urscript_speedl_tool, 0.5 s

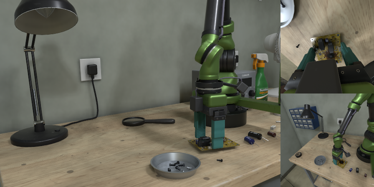R 171 241 690, 0 100 0, -27 0 96, 77. Camera 267, -1 17 99, 100 3 0

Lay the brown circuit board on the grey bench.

speedl(in_tool([-0.003, 0.000, 0.017, 0.01, 0.01, 0.00]), a=5)
rq_move(0)
